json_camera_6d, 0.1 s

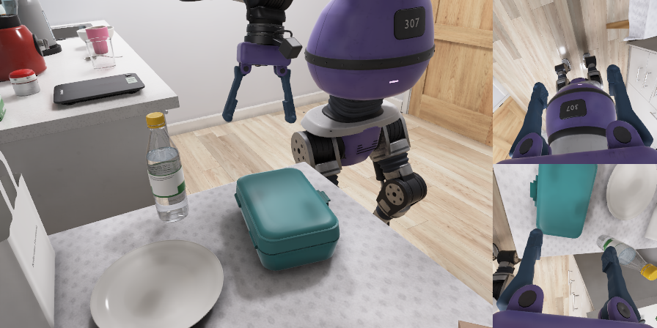R 24 -87 655, -6 96 26, -98 0 -22, 100. L 483 -412 788, 6 87 48, -91 25 -33, 100. Camera 443, -6 -87 -48
{"right": {"position": [0.024, -0.087, 0.655], "rotation": [0.208, 0.269, -0.940, -0.976, 0.001, -0.216], "gripper": 0.100}, "left": {"position": [0.483, -0.412, 0.788], "rotation": [0.413, 0.419, -0.809, -0.909, 0.249, -0.335], "gripper": 0.100}}

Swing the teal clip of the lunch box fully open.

{"right": {"position": [0.037, -0.048, 0.656], "rotation": [0.218, 0.235, -0.947, -0.971, -0.051, -0.236], "gripper": 0.100}, "left": {"position": [0.483, -0.411, 0.788], "rotation": [0.413, 0.419, -0.809, -0.909, 0.250, -0.334], "gripper": 0.100}}
